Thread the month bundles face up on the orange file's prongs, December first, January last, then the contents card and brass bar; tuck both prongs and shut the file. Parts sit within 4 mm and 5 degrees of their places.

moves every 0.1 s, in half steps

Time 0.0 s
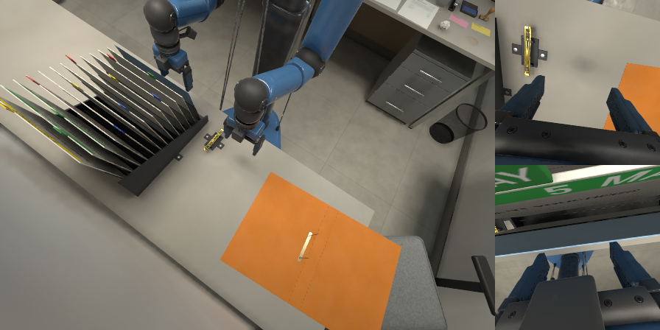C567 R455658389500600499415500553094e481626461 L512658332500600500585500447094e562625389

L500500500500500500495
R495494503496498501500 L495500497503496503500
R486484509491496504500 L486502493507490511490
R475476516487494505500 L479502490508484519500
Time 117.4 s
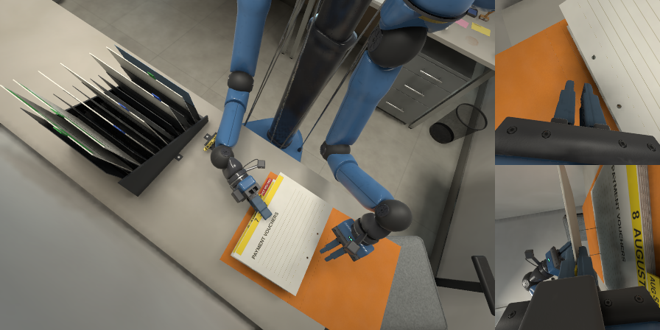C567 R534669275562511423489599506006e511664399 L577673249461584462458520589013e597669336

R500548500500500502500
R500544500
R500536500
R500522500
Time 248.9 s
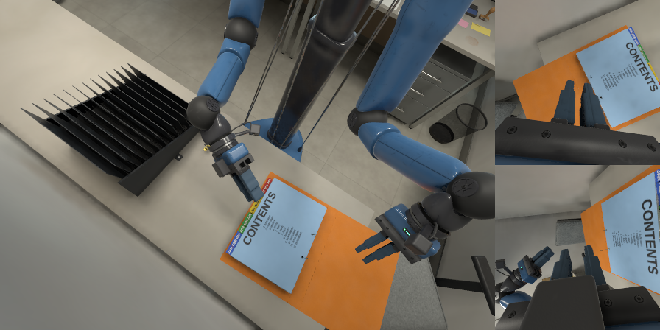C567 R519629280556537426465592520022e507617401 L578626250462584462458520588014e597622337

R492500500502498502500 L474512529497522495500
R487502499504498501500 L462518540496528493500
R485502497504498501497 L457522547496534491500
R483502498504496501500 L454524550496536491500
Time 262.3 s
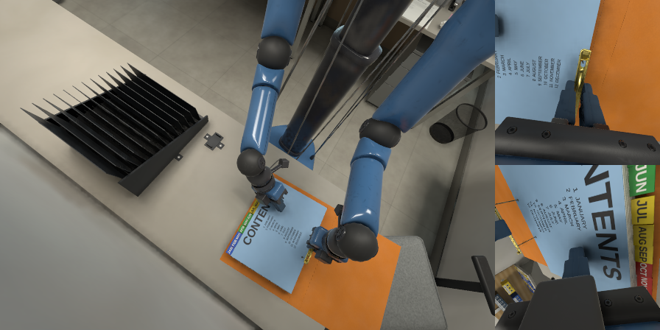C567 R548682285554576463439565545000e531615382 L569673255500600500586500450013e604622326

L500534498
L500540500500502500500
L500536498
L500526498
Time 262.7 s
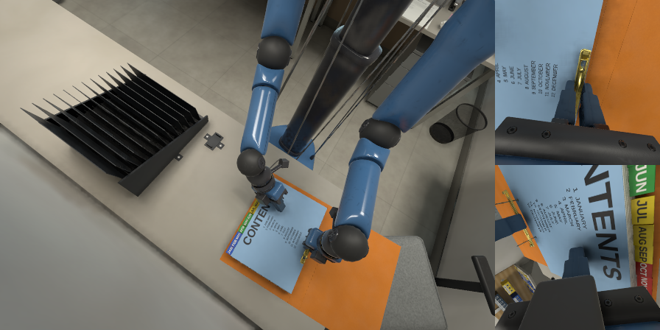C567 R548682285554576463439565545000e531615382 L568681255500600500586500449013e604622327

L500516498
L500510500
L500506500
hold
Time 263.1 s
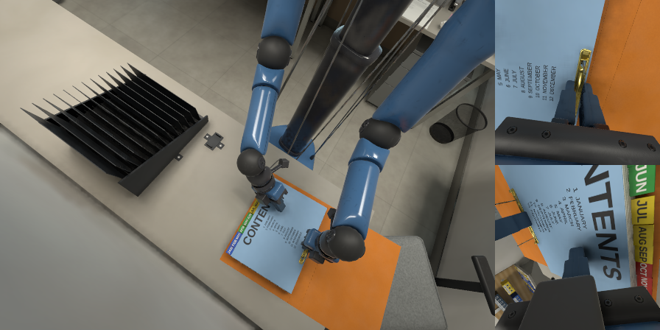C567 R548682285554576463439565545000e531615382 L568683255500600500586500449013e604622326

hold
L500500498
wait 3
L500500500500500500510
L500500500500500500509
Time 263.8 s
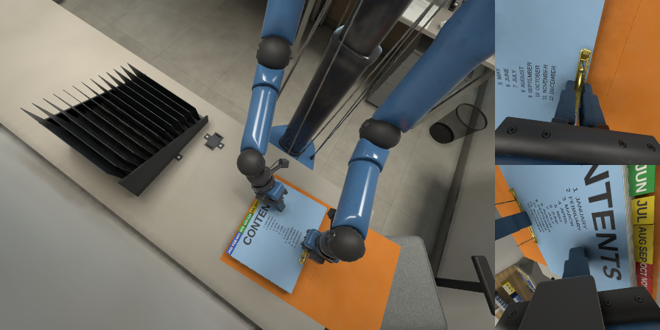C567 R548682285554576463439565545000e531615382 L568683255500600500586500449013e604622326

hold
hold
hold
L500492500
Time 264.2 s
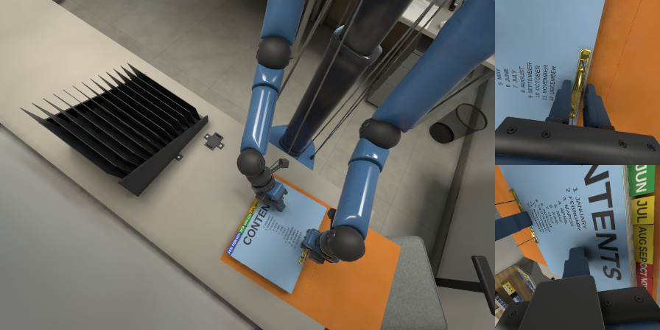C567 R548682285554576463439565545000e531615382 L568683255500600500586500449022e604622326

L502480500500500500494
L507468513
L516462533
L523466546
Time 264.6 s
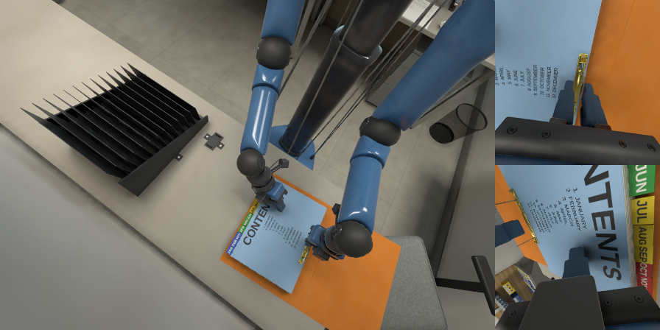C567 R548682285554576463439565545000e531615382 L570677258500600500586500449016e606623330

L526474550500498500500
L519484537
hold
hold
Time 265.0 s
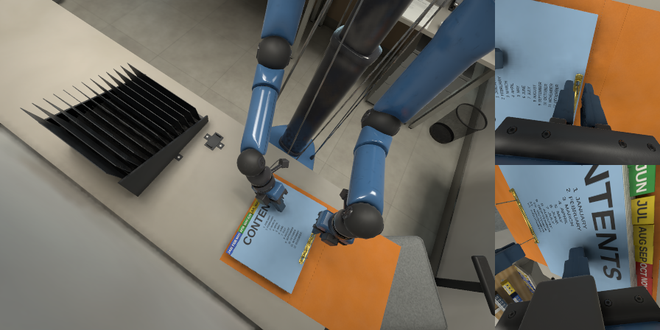C567 R548682285554576463439565545000e531615382 L574673266500600499586500450016e609625337

L500502498
hold
L500500500500500500485
hold
hold
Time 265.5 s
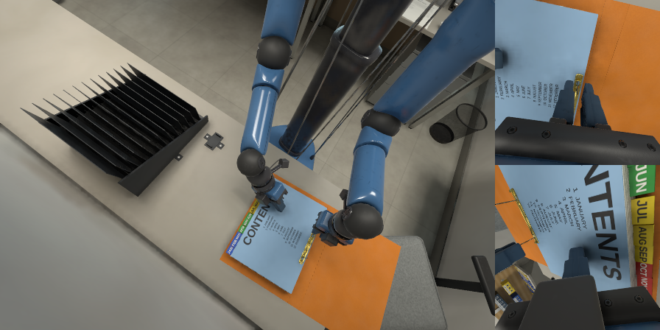C567 R548682285554576463439565545000e531615382 L574673266500600500586500450016e609625337

hold
hold
hold
L500500502500496500500
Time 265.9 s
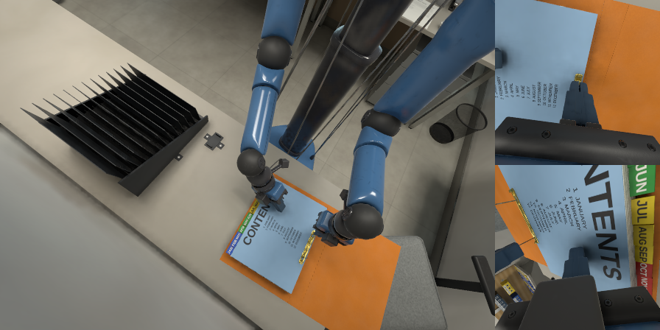C567 R548682285554576463439565545000e531615382 L574673266500600499587500450000e609625337

L503502505502484500500
L505504511502472500500
L504508518502466500500
L503510522500464500500
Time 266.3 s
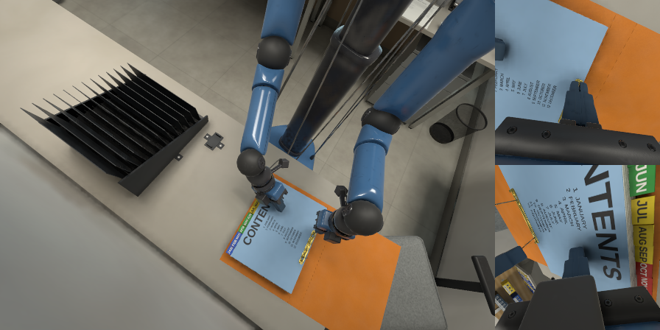C567 R548682285554576463439565545000e531615382 L575673269500600500595500469001e610625339

L500516525500464500500
L495520524502464500500
L492524520502464500500
L489526517500466500500
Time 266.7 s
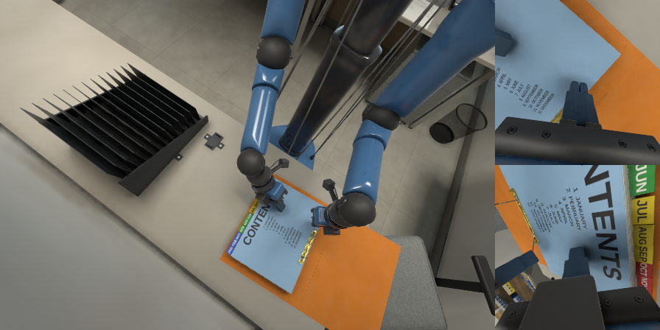C567 R548682285554576463439565545000e531615382 L574677274500600500600500496001e612626343

L491530512500472500500
L494528508500480500500
L497522503500490500500
L502518500500502500500
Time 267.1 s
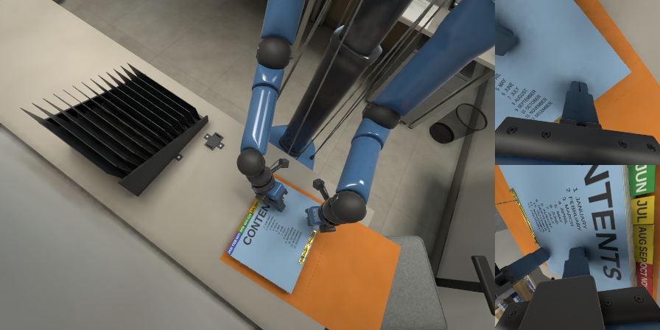C567 R548682285554576463439565545000e531615382 L573682275500600500600500508001e612626344

L508510500502518500500
L512504499502530500500
L514502499500534500500
L514502499500534500500
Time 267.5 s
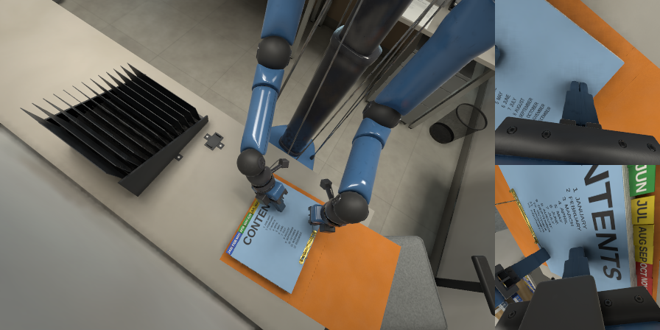C567 R548682285554576463439565545000e531615382 L575683275500600500599500486000e613626345

L514502497502536500500
L516502496502536500500
L515502494500536500500
L513504495500534498500
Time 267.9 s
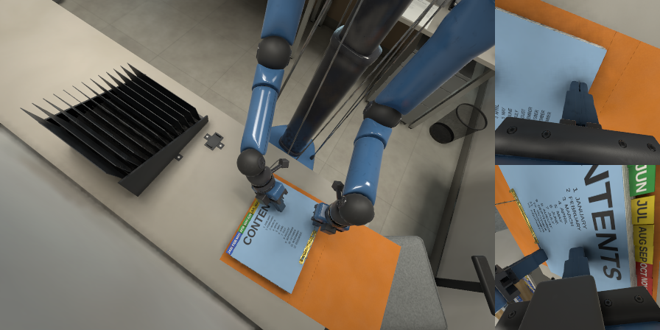C567 R548682285554576463439565545000e531615382 L578683274500600501592500460000e614626345

L513504493500534498500
L513504493500536500500
L512504491500536500500
L511502493500530500500
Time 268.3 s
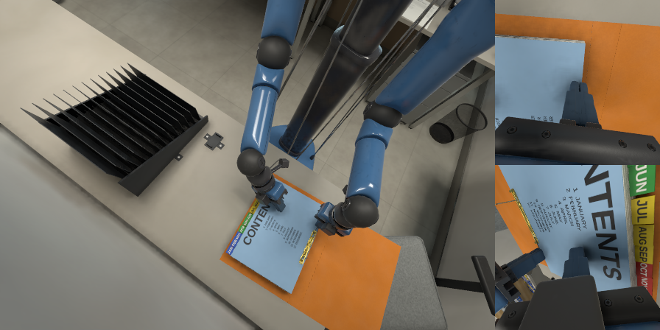C567 R548682285554576463439565545000e531615382 L580683273500600500578500438000e614626345

L505500497500512498500
L500498500500496498500
L497496503500486500500
L497496503500484500512
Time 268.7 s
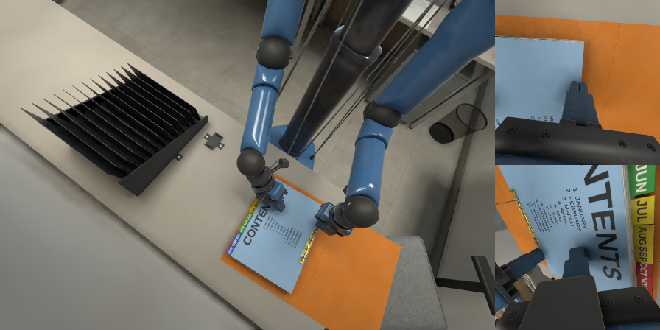C567 R548682285554576463439565545000e531615382 L580682273500600500581500441001e614626345

L498498502500490500500
L500498500
hold
hold
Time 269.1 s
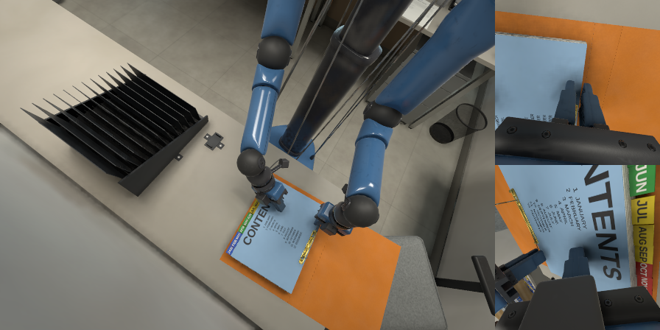C567 R548682285554576463439565545000e531615382 L580682273500600500582500443013e614626345

hold
L500496498
L498482498
L493470489
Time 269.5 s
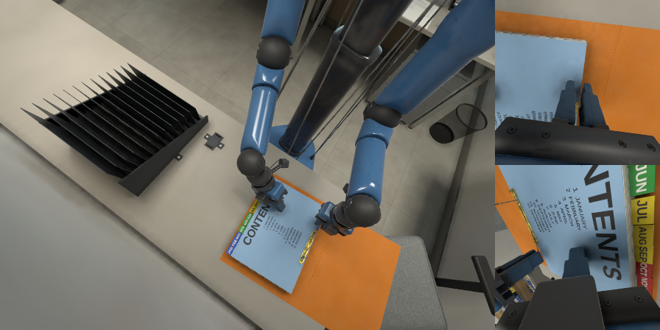C567 R548682285554576463439565545000e531615382 L580679273500600500582500443013e614626345

L479470464500496500500
L463478439500494500500
L456486426500494500500
L454490424500494500503
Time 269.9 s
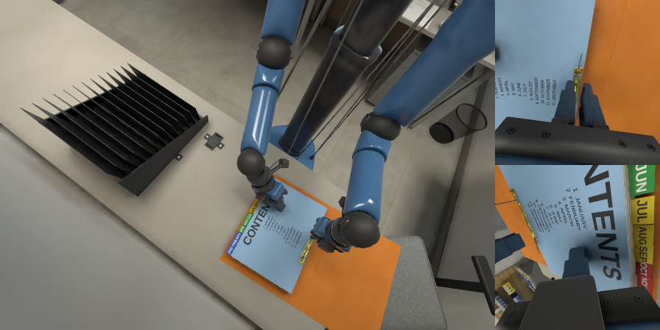C567 R548682285554576463439565545000e531615382 L572675260500600500585500447013e608624333

L454490426500494500500
L460492431500496500500
L469494447500496500500
L480494466
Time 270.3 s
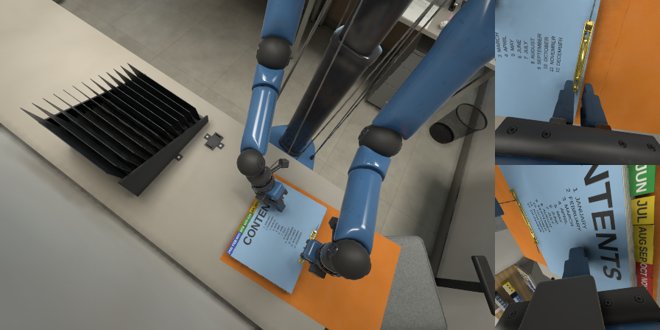C567 R548682285554576463439565545000e531615382 L564674247501600501586500450016e600619319

L490496484
hold
hold
hold
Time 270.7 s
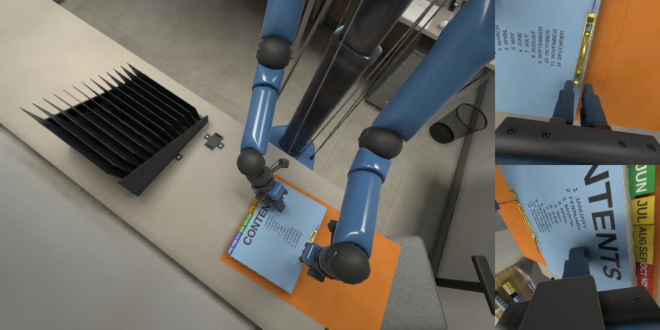C567 R548682285554576463439565545000e531615382 L563673246500600501586500450016e599618317

hold
hold
L500500498500500500485
hold
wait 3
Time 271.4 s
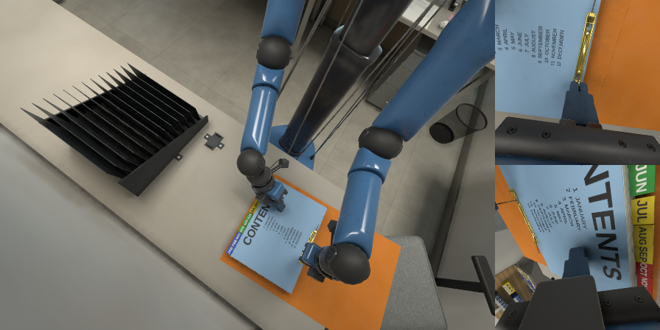C567 R548682285554576463439565545000e531615382 L563673246500600500586500449001e599618316

L499502494500490500500
L497502488498476500500
L498504482498468500500
L497506478500464500500
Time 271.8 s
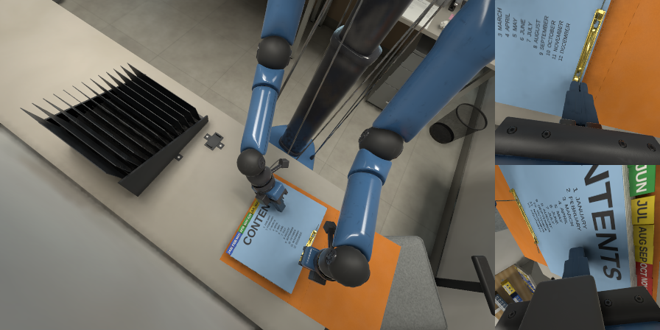C567 R548682285554576463439565545000e531615382 L562674244500600500593500463001e598617315

L500510475500464500500
L502514475498464500500
L507518478498464500500
L510520479500464500500
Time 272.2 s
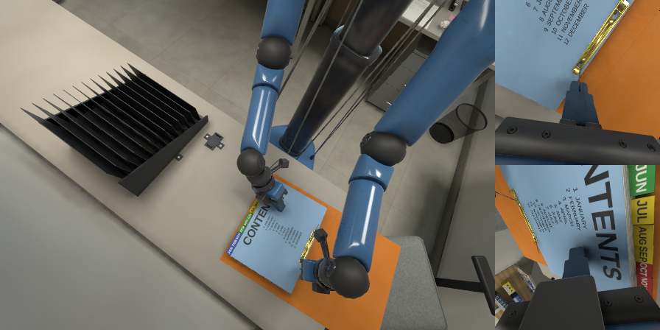C567 R548682285554576463439565545000e531615382 L563676239500600500600500490001e597615311

L509524484500470500500
L508526488498478500500
L506524492498486500500
L503520495
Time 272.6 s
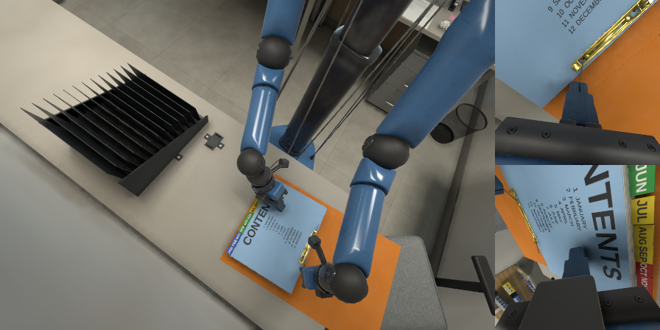C567 R548682285554576463439565545000e531615382 L565681236500600500600500508001e597613308

L495512497500510500500
L489506496500526500500
L487504497498534500500
L485502499498536500500
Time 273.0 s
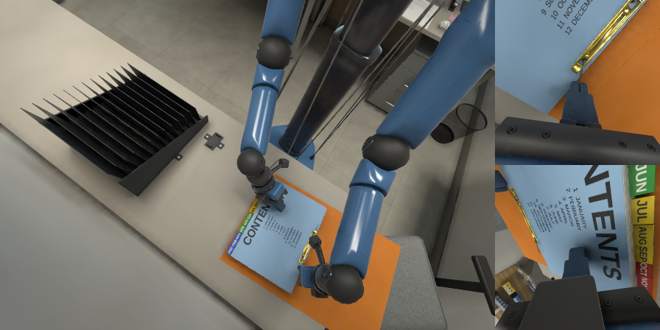C567 R548682285554576463439565545000e531615382 L563683236500600500600500493001e596613307

L485502499498538498500
L486502501500538500500
L486502501500536500500
L486502503500536500500
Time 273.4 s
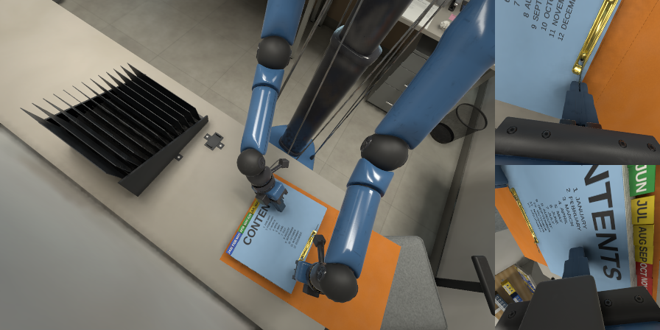C567 R548682285554576463439565545000e531615382 L560683237500600500594500466001e595612307

L486502503498536500500
L487502505500536500500
L487504505500536500500
L487502505500536500500
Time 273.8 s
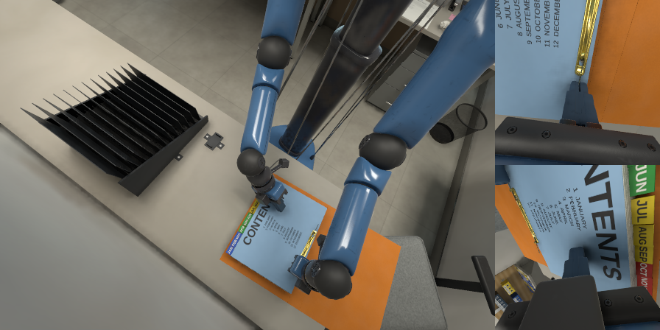C567 R548682285554576463439565545000e531615382 L557683238500600500582500442001e594612308

L493500504500524500500
L498498498500504500500
L503498495500488500500
L506496492498480502512
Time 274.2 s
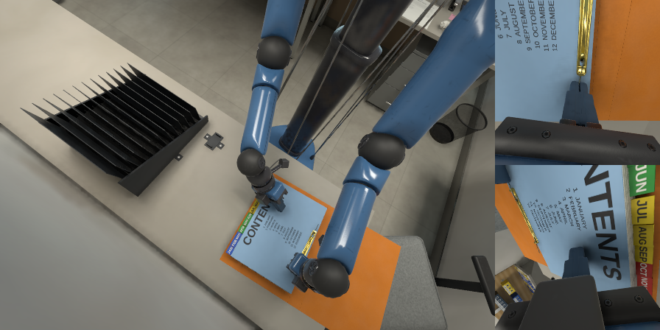C567 R548682285554576463439565545000e531615382 L557683238501600500578500437000e593612308

L505496495498484502500
L501496496500492500500
hold
hold
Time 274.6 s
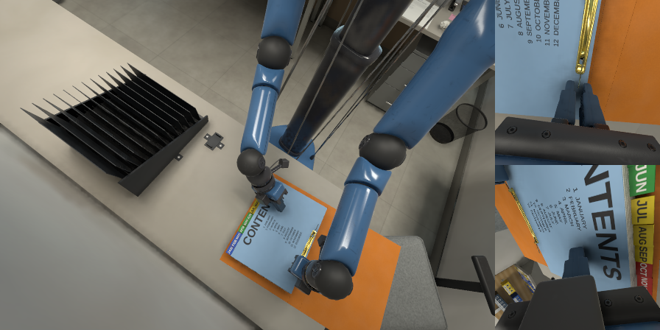C567 R548682285554576463439565545000e531615382 L557682237500600500583500444013e594612308

L500490502
L500476502500500500488
L512476516500494500500
L525482535500486500500
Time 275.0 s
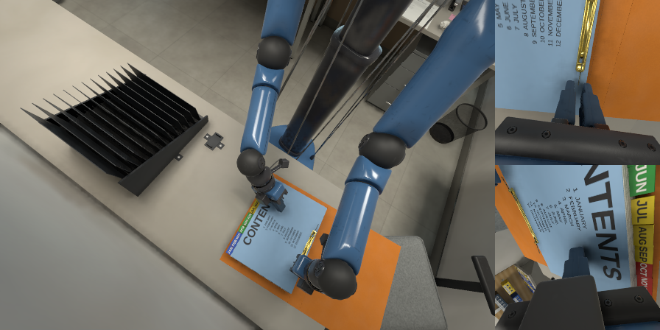C567 R548682285554576463439565545000e531615382 L558678239500600500584500445013e595614310

L535492554500488500500
L540500567
L535508562
L527514547
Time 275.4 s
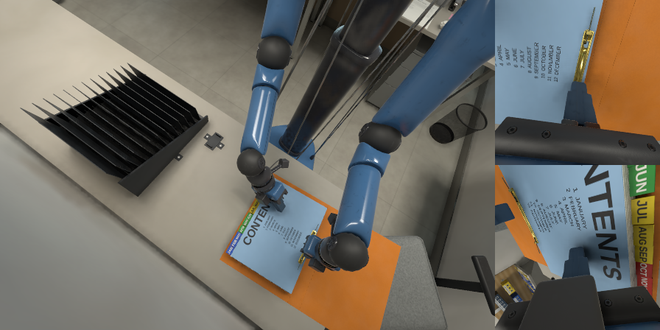C567 R548682285554576463439565545000e531615382 L566678252500600499586500450000e602621323

L516516527
L507518511
L500518502
L500516500
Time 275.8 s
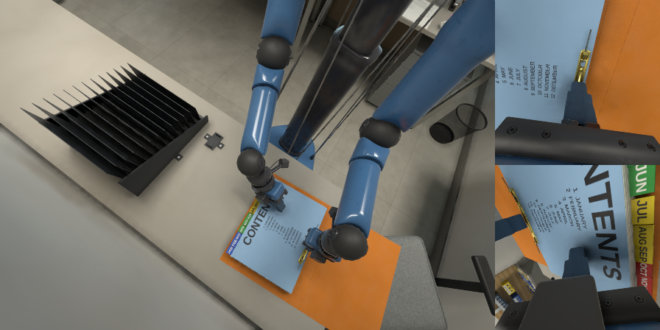C567 R548682285554576463439565545000e531615382 L569681255500600499586500450000e604622327

L500510500
L500506500
L500506500
hold
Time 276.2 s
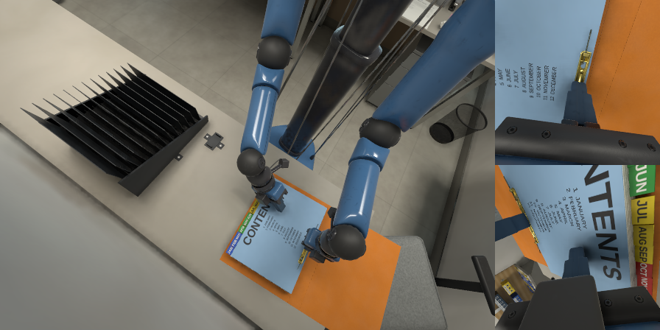C567 R548682285554576463439565545000e531615382 L569683255500600499586500450000e604622327

L500502500
L500496500500498500517
L500484500
L502468500500500500540
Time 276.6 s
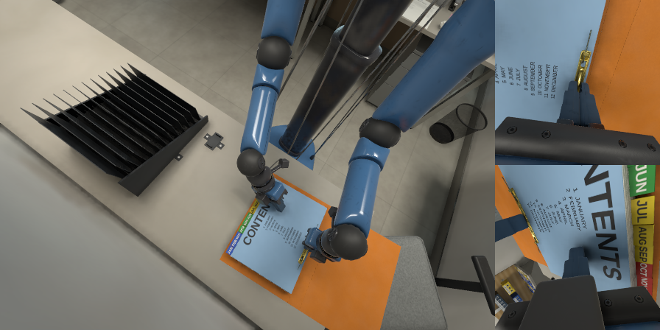C567 R548682285554576463439565545000e531615382 L569680256500600499587500450012e604623327

L515450501500500500540
L530438503500500500540
L532444507502500500540
L526458506502500500532
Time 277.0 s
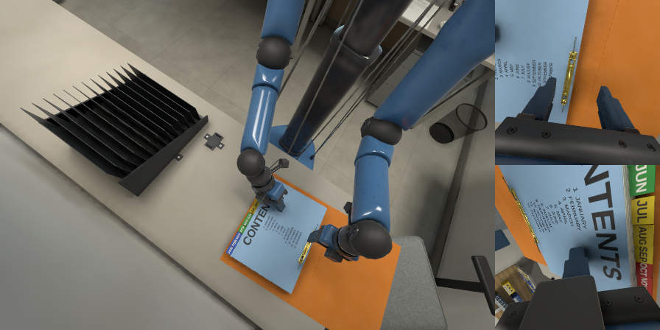C567 R548682285554576463439565545000e531615382 L574668256500600500587500450070e606623328

L517474502
hold
hold
hold
hold
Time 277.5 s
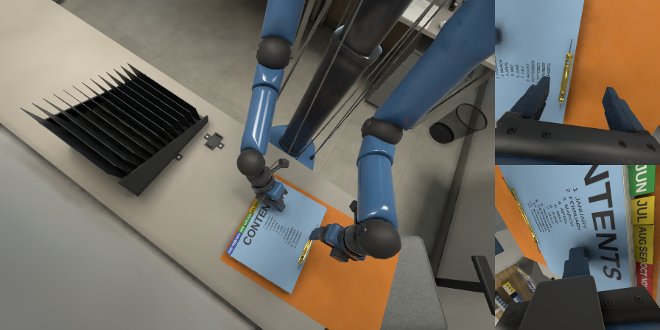C567 R548682285554576463439565545000e531615382 L576666257500600500587500450080e607623329

hold
L498500500
hold
hold
R500496502 L516504498499498506500
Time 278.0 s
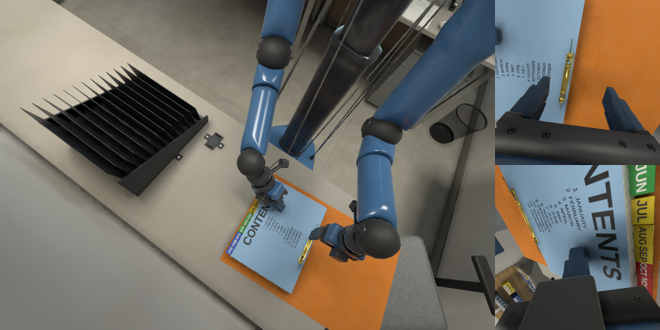C567 R548682285554576463439565545000e531615382 L576666257499600500587501450080e607623329

R500486502 L534506498499496513500
R502470502 L553508498498496517500
R498456502500500502510 L564510500499494521500
R484452510500500502507 L572512500497492523500
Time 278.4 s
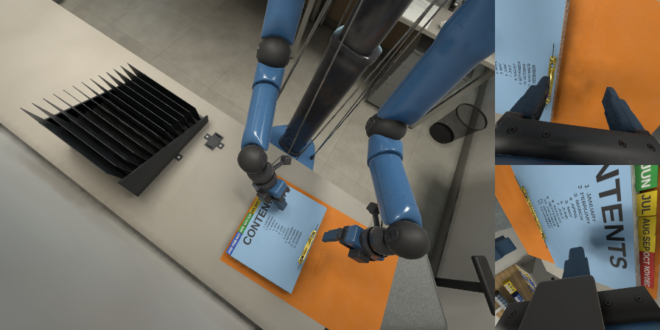C567 R548674285553577463438564545000e531616384 L588668256485599499588513454080e612625333

R465452518498502502509 L578512499498492525500
R449452528497502503500 L584512499498490527500
R438452535497502505509 L588512498498490527500
R427454541497502507500 L592512497498490527500
